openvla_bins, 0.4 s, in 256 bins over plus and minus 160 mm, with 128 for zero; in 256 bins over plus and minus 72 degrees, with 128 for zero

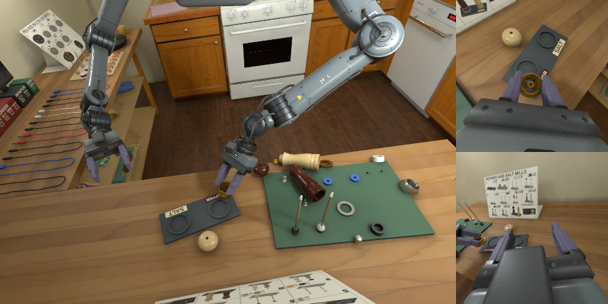R -327 50 700, 47 72 -52, -88 40 -25, 78. L -10 105 760, -44 87 21, -67 -48 57, 42. Base. Camera 686, -11 -69 -71

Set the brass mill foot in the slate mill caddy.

128 128 128 128 128 128 212 124 131 133 128 129 128 87 128 128 128
